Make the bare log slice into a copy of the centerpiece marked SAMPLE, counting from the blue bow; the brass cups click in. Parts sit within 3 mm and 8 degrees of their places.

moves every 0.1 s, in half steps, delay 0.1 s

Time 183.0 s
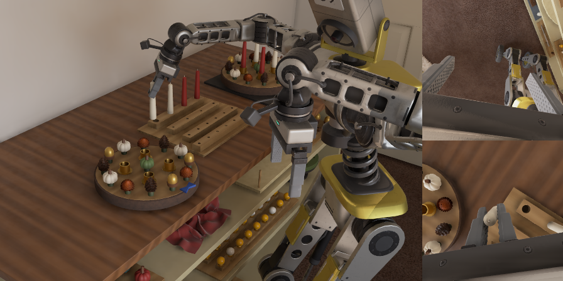C529 R458689655459591494484500599015e547642687 L538643469500600500483500599110e604602443

R496482403
R493486403
R494492400
R495496402
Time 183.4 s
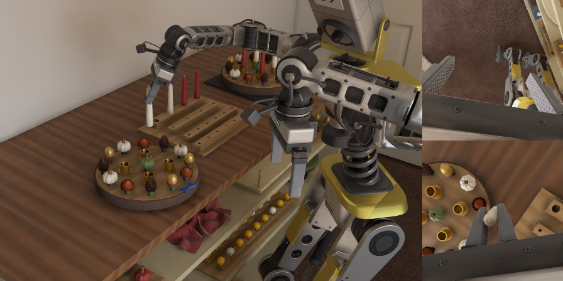C529 R457684633459591493484500599015e536646681 L538643469500600500483500599110e604602443

R495498406
R496498424
R498498444
R499498470
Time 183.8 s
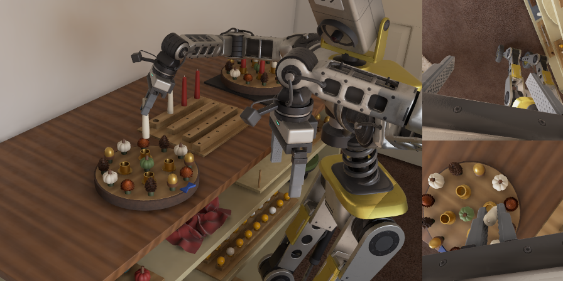C529 R457684612459591494484500599015e523651669 L538643469500600500483500599110e604602443

R500500491
hold
hold
R500518500500498500500
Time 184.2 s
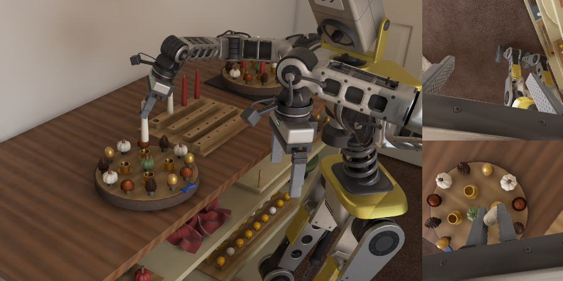C529 R457683610459591493484500599015e522651669 L538643469500600500483500599110e604602443

R500536500
R498540501
R500536500
R500528500
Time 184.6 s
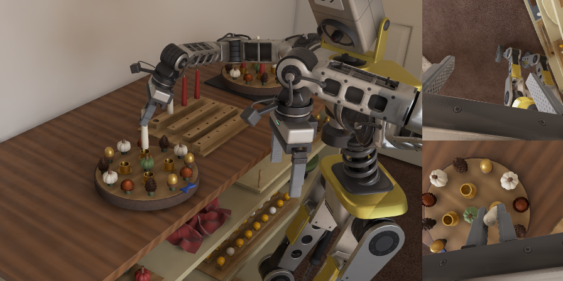C529 R456690610459591493483500598015e523653669 L538643469500600500483500599110e604602443

R501522502
R501522502
R500526500
R499522498
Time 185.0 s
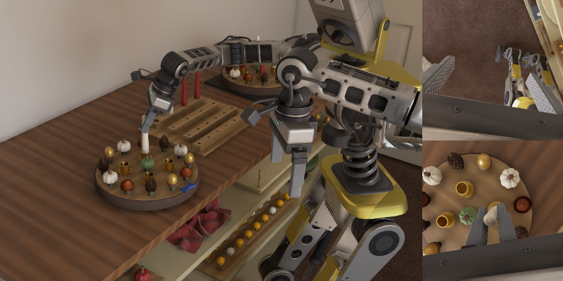C529 R457696610459591493483500599015e524655669 L538643469500600500483500599110e604602443

R500514500
R500508500
hold
hold
R500504500500500500516
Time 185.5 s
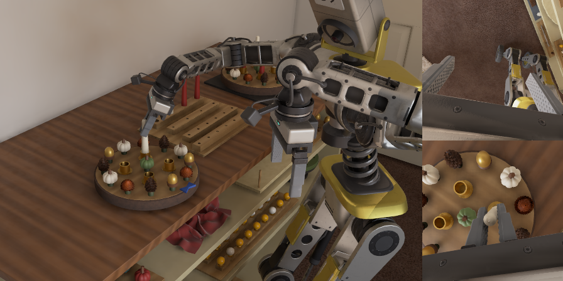C529 R456698610458591493483500599015e524656669 L538643469500600500483500599110e604602443

hold
R500504500
hold
hold
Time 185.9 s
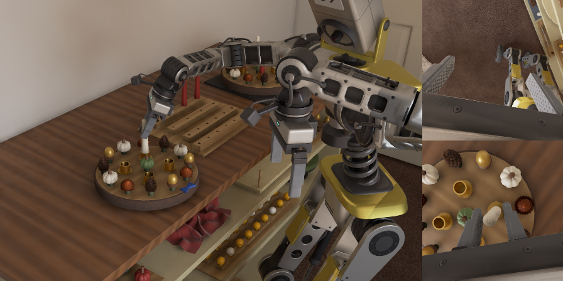C529 R456699610458591493483500599031e524657669 L538643469500600500483500599110e604602443

hold
R500472500
R501442502
R503420510
R504416523
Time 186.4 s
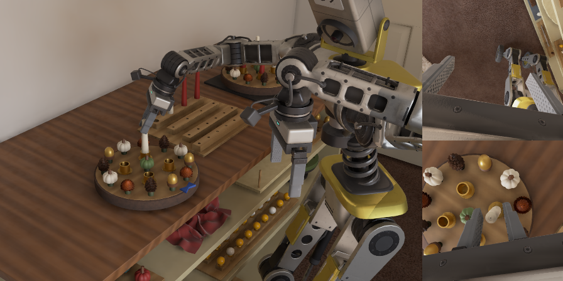C529 R456693610458591493483500599031e524655669 L538643469500600500483500599110e604602443

R509442552
R515476583
R517498599
R518506600
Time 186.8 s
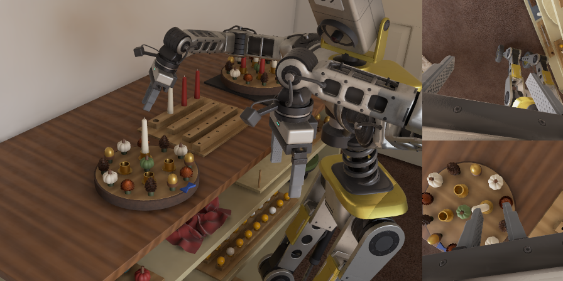C529 R458680621458591493483500599031e529649676 L538643469500600500483500599110e604602443

R520510599
R520510599
R520512599
R517512599
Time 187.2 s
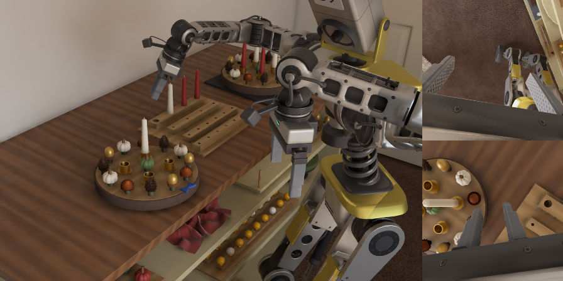C529 R462682643458591493483500598031e545643686 L538643469500600500483500599110e604602443

R517512599
R520514599
R520512599
R519512598
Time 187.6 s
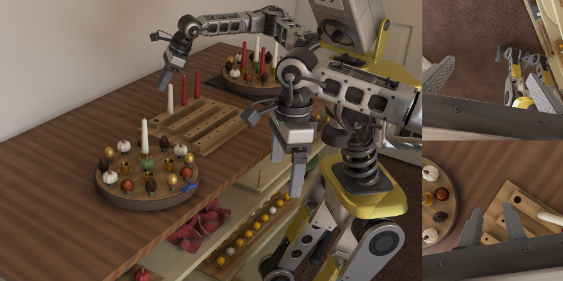C529 R466685665458591493483500598031e557635691 L538643469500600500483500599110e604602443

R518512596
R516512592500500500505
R514510573
R510506550
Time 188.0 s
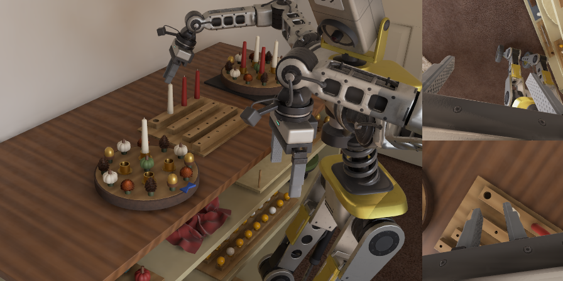C529 R469687687458591492483500598036e564630692 L538643469500600500483500599110e604602443

R505502525
hold
hold
hold
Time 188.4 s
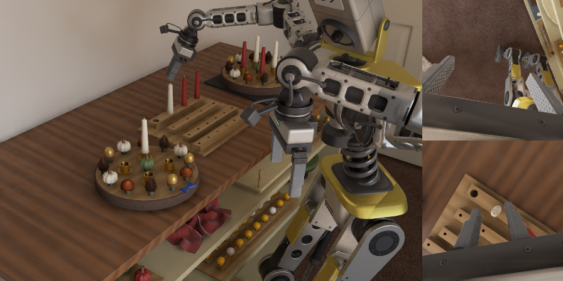C529 R471688693458591493483500598036e565629692 L538643469500600500483500599110e604602443

hold
R500522500
R500544500
R500556500
R500558500500502500500
